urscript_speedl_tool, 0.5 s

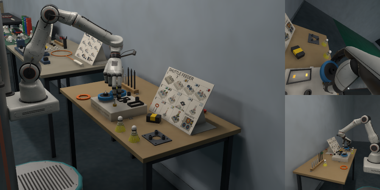R -143 710 1998, 1 100 0, -5 0 -100, 92, tips 21 11 177, 34 123 178, 9 124 178, -14 60 80, -31 59 72. Base. Camera 875, 0 35 94, 100 0 0

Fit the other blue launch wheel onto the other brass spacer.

speedl(in_tool([-0.042, -0.044, 0.029, -0.01, 0.01, 0.10]), a=5)
rq_move(111)
set_thumb([0.000, 0.000, 0.000])
set_index([0.000, 0.000, 0.000])
set_middle([0.000, 0.000, 0.000])
set_ring([0.000, 0.000, 0.000])
set_little([0.000, 0.000, 0.000])
set_base([0.000, 0.000, 0.000])
